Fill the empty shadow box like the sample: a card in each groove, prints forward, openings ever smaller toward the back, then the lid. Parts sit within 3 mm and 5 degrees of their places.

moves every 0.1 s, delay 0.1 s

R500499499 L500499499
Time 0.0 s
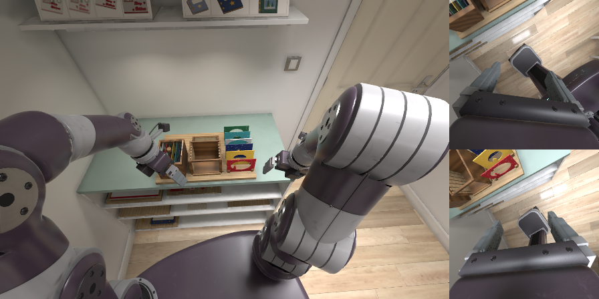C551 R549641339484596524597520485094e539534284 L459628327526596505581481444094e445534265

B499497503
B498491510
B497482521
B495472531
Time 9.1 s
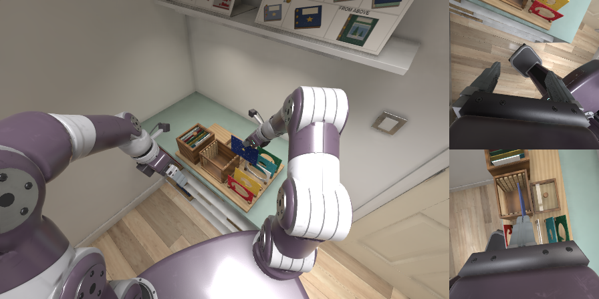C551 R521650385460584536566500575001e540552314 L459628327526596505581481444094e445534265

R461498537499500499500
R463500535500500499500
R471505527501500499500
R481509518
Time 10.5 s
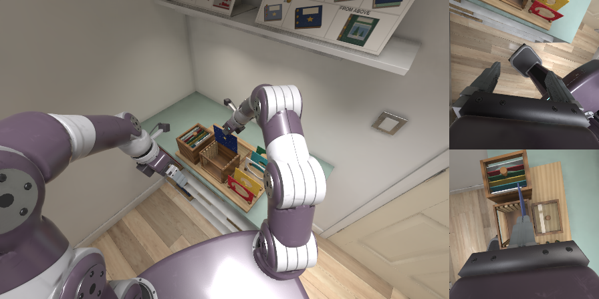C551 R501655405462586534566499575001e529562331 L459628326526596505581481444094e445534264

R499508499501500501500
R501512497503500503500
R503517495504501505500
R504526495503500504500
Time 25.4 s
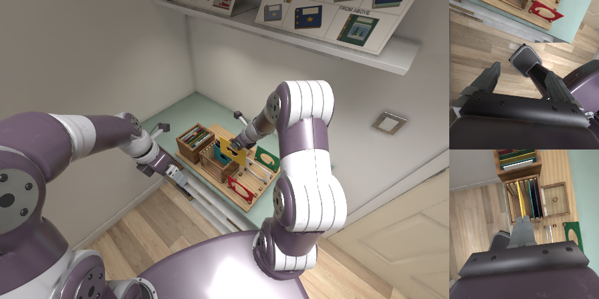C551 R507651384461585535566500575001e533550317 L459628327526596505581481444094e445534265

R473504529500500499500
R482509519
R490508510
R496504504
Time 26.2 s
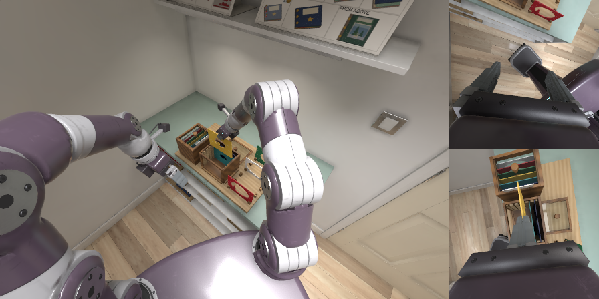C551 R495655398462586534566500575001e525558329 L459628326526596505581481444094e445534264

hold
hold
R501503498
R501507498
R500508499
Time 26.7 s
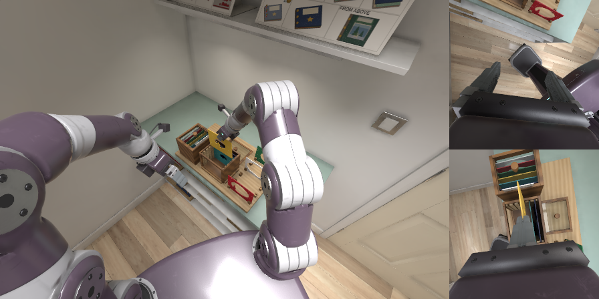C551 R495656398462586534566500575001e526558329 L459628326526596505581481444094e445534264

R500509499500500501500
R501512497502500503500
R503517495504500505500
R504526495504500504500
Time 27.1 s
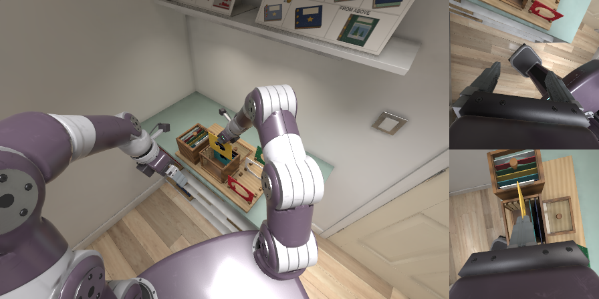C551 R495662397459584536566500575001e526561330 L459628326526596505581481444094e445534264

R503534496
R501539498
R500540498
R500534498
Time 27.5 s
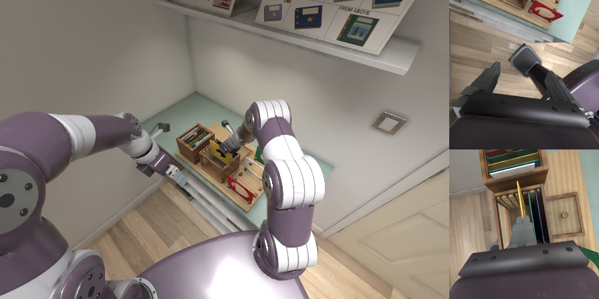C551 R496677397457582538566500575001e527572333 L459628327526596505581481444094e445534265

R500525498
R500515498
R500508498
hold
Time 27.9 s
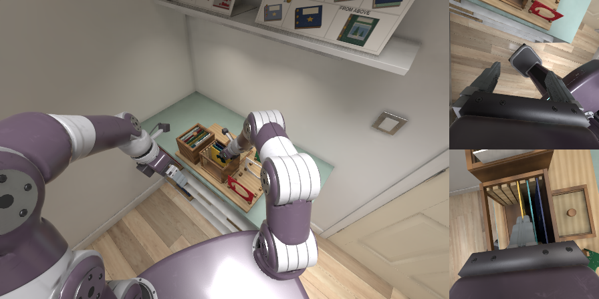C551 R496687397457582538566500575001e526582336 L459628326526596505581481444094e445534264

R500500498500500500510
R500499498500500500507
R500499499
hold
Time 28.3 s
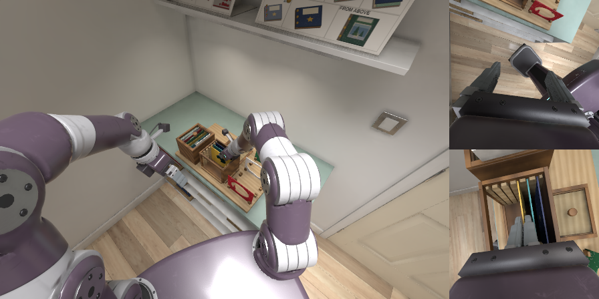C551 R496688396457582538566500575007e527583336 L459628326526596505581481444094e445534264

hold
hold
hold
R500485499
R502472498500500500504
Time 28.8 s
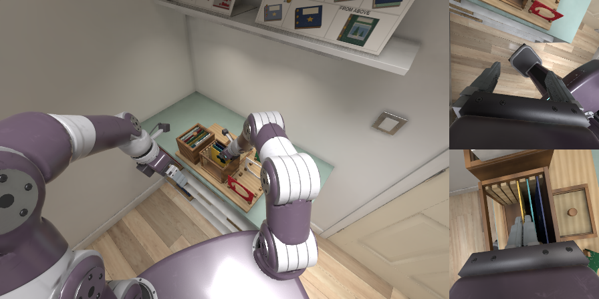C551 R496687396457582538566500575007e527583336 L459628326526596505581481444094e445534264

R513469493
R527475486500500500505
R539484482501500501500
R547494481501500501505
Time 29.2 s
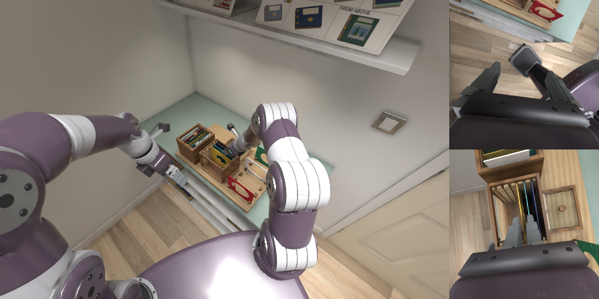C551 R504676393457582539566499575016e531573332 L459628326526596505581481444094e446534264

R550500485
R551500490500500500503
R552500498
R552500505500500500504
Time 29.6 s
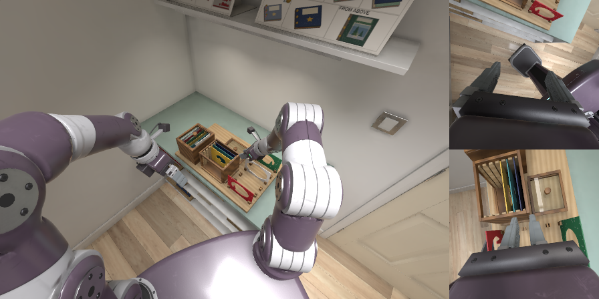C551 R526676388456581539566499575024e543571328 L459628327526596505581481444094e445534265

R551500511
R551501514
R547504515
R542507515
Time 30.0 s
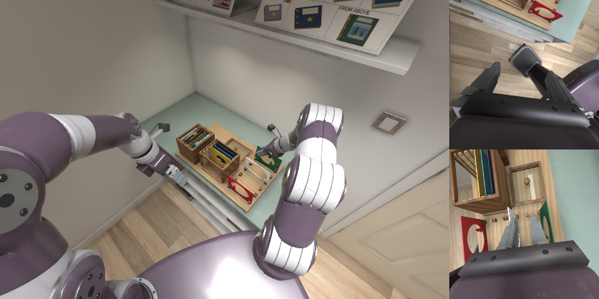C551 R548676393456581539566500575028e556574331 L459628327526596505581481444094e445534265

R528511511
R515513507500501499503
R506509504
R502504501
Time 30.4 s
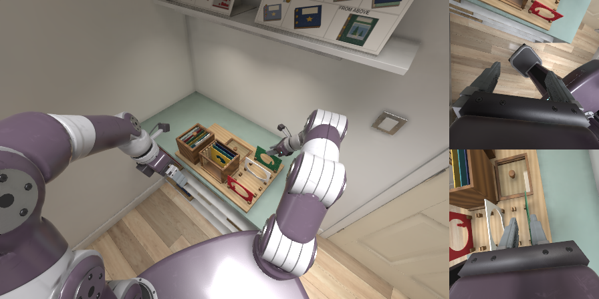C551 R558682398456581539566500575028e564582334 L458628326526596505581481444094e445534264

R500501499
R500500499
hold
R499499499
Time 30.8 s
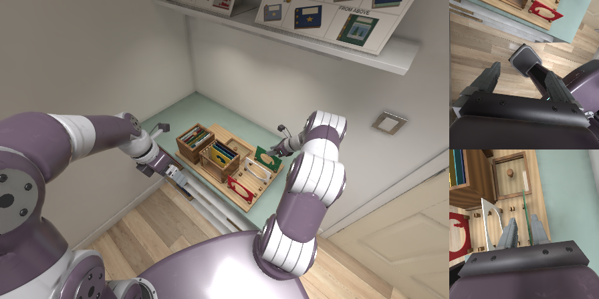C551 R559683398457581539567500575031e565583335 L459628326526596505581481444094e445534264

hold
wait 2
R499507498
R499515498
R499516499
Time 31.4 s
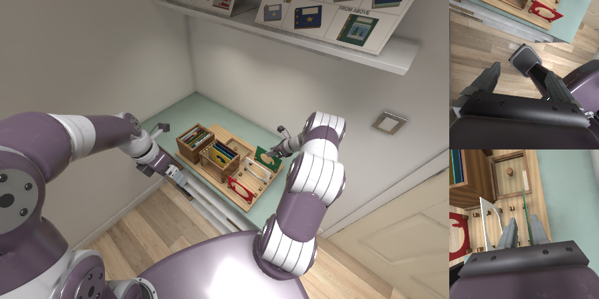C551 R559685398457581539567500575031e565584335 L459628327526596505581481444094e445534265

R500513498
R500507498
hold
hold
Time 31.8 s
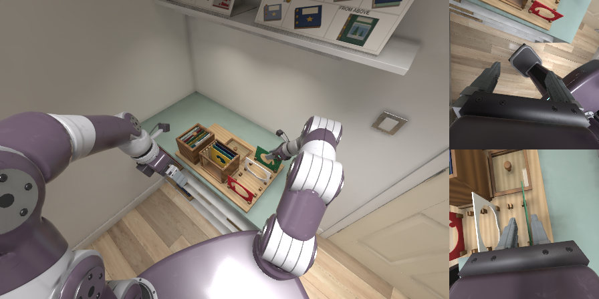C551 R559690398457581539567500575031e565589336 L458628326526596505581481444094e445534264

R499498499500500500470
hold
hold
hold
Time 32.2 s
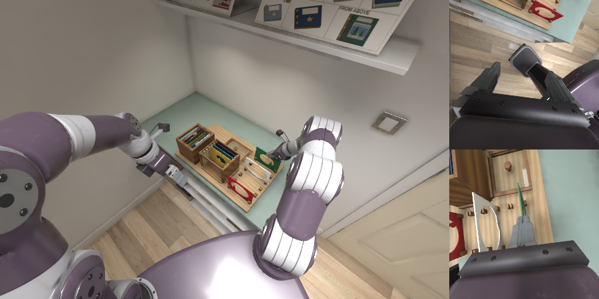C551 R559690398457581539567500575001e565589337 L459628326526596505581481444094e445534264

hold
hold
R499485499
R499470499
R499457498
